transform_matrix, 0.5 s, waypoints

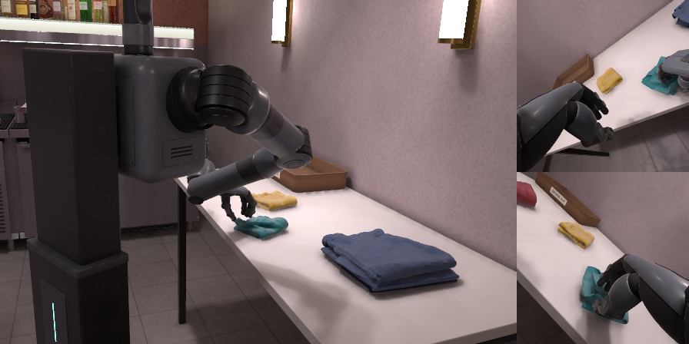R 497 105 855, 25 -6 -97, 94 -23 25, 26, tips 17 25 123, 25 68 125, 6 68 124, -14 68 121. L 492 309 992, 0 0 -100, -97 25 0, 26, tips 17 -26 124, 25 -68 125, 6 -68 125, -14 -68 121. Base. Camera -557 -853 1367, 74 62 -25, 65 -76 4
right matrix: 0.235 0.940 0.247 0.497 0.972 -0.227 -0.061 0.105 -0.001 0.255 -0.967 0.855; gripper: 0.026; thumb: 0.017 0.025 0.123; index: 0.025 0.068 0.125; middle: 0.006 0.068 0.124; ring: -0.014 0.068 0.121
left matrix: -0.250 -0.968 -0.002 0.492 -0.968 0.250 0.004 0.309 -0.003 0.003 -1.000 0.992; gripper: 0.026; thumb: 0.017 -0.026 0.124; index: 0.025 -0.068 0.125; middle: 0.006 -0.068 0.125; ring: -0.014 -0.068 0.121
base: 0.000 0.000 0.000

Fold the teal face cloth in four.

right matrix: -0.002 0.990 0.138 0.505 1.000 0.003 0.000 0.071 0.000 0.138 -0.990 0.917
left matrix: -0.250 -0.968 -0.002 0.492 -0.968 0.250 0.004 0.308 -0.004 0.003 -1.000 0.992; gripper: 0.025
